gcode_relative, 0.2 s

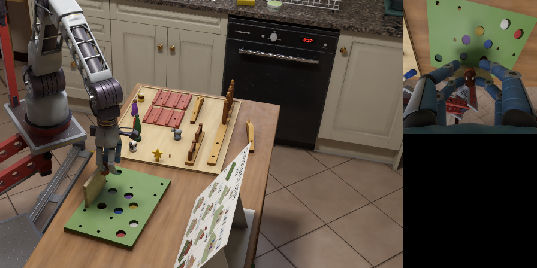R 297 -531 153, 1 0 -100, -64 -77 -1, 34, tips 18 -25 147, 18 25 146, -18 18 145, -18 -17 145. Base. Camera -267 -1791 1253, 47 66 -58, 83 -55 5

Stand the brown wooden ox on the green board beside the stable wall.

G91 G1 X-22.1 Y-25.2 Z-40.2 A-0.3 B-0.3 C-7.3 S34.1
